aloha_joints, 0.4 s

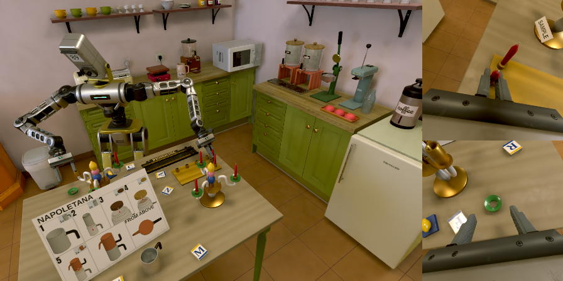R joints 53 52 -77 116 -145 49 42, 481 -119 72, 59 37 -72, 54 -84 0, 68. L joints 82 110 -117 99 -146 25 73, 303 666 59, 53 45 -72, 64 -77 0, 11. Torso joints 417. Base. Camera 1444 684 914, -84 -2 -55, 0 100 -3
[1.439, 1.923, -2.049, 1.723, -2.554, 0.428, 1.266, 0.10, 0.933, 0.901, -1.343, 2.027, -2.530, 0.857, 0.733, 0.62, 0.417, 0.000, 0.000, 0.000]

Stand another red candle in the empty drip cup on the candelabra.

[1.336, 1.981, -1.847, 1.804, -2.376, 0.500, 1.103, 0.00, 0.935, 0.823, -1.379, 1.909, -2.557, 0.808, 0.732, 0.62, 0.419, 0.000, 0.000, 0.000]
